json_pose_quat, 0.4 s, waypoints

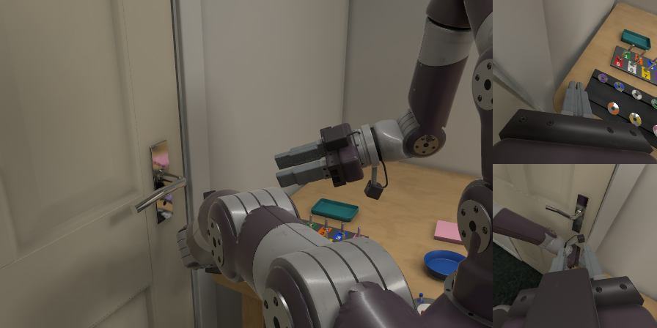R 403 -295 242, 88 36 -32, 46 -82 33, 34. L 540 -334 24, 24 -80 -55, -96 -28 -1, 2. Camera 91 386 560, 46 -81 -38, -87 -49 -2
{"right": {"position": [0.403, -0.295, 0.242], "rotation": [0.009, -0.755, -0.297, -0.585], "gripper": 0.034}, "left": {"position": [0.540, -0.334, 0.024], "rotation": [0.280, 0.705, -0.529, 0.380], "gripper": 0.002}}

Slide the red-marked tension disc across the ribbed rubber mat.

{"left": {"position": [0.541, -0.331, 0.019], "rotation": [0.280, 0.705, -0.529, 0.381], "gripper": 0.006}}
